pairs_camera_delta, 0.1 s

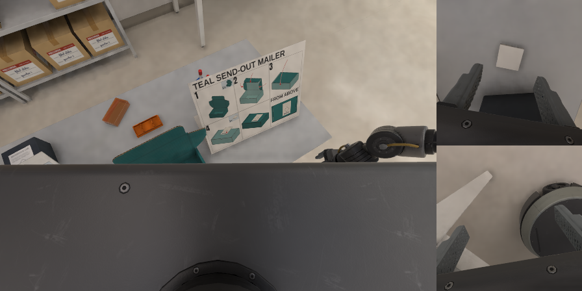R 425 106 750, 0 35 94, 1 94 -35, 110. L -828 107 628, 0 35 94, -31 -89 33, 66. Base. Camera 1490, 0 -35 -94

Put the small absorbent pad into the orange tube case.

R: position x=+0 y=+0 z=+0 | L: position x=+0 y=+5 z=+11 rotation rx=+0.0 ry=-0.2 rz=-0.5 grip=-3 | base forward=+0 left=+0 turn_left=+0.0
